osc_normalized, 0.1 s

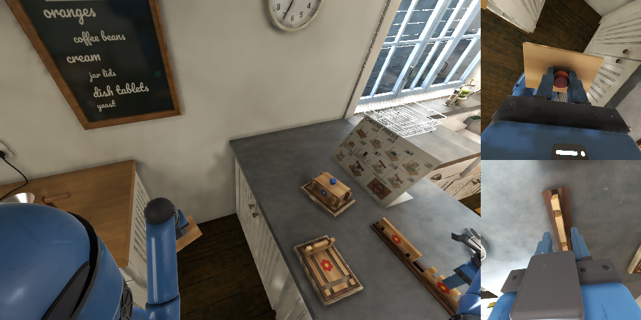R 581 -540 92, -1 1 -100, -66 75 1, 39. L 361 378 144, 20 11 -97, 85 -51 11, 29. Base. Head 22 42. Camera 108 31 833, 69 28 -67, 37 -93 0

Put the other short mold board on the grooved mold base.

[-0.005, -0.002, -0.068, -0.003, -0.008, 0.002, 0.25, 0.000, 0.000, 0.000, 0.000, 0.000, 0.000, 1.00, 0.000, 0.000, 0.000, 0.000, 0.000]
